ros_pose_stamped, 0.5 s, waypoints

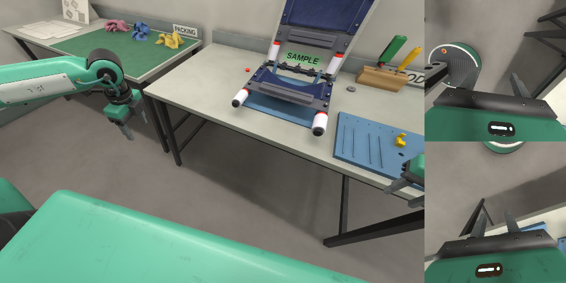R 404 -417 876, 0 0 -100, 45 89 0, 42. L 430 368 894, 0 0 -100, 100 -1 0, 72. Base. Head 15 51. Camera 127 20 1292, 61 16 -78, 26 -97 0
right_pose: {position: {x: 0.4039, y: -0.4169, z: 0.8764}, orientation: {x: 0.234, y: 0.972, z: 0.001, w: 0.000}}
right_gripper: {position: 0.0419}
left_pose: {position: {x: 0.4300, y: 0.3678, z: 0.8936}, orientation: {x: -0.710, y: -0.704, z: -0.001, w: 0.002}}
left_gripper: {position: 0.0720}
base: {forward: 0.0000, left: 0.0000, turn_left: 0.000}
head: {pan: 0.262, tilt: 0.885}

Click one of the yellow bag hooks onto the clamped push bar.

right_pose: {position: {x: 0.4039, y: -0.4169, z: 0.8764}, orientation: {x: 0.235, y: 0.972, z: 0.001, w: 0.001}}
left_pose: {position: {x: 0.4295, y: 0.3676, z: 0.8940}, orientation: {x: -0.709, y: -0.705, z: -0.003, w: 0.000}}
base: {forward: 0.0433, left: -0.0062, turn_left: 0.002}
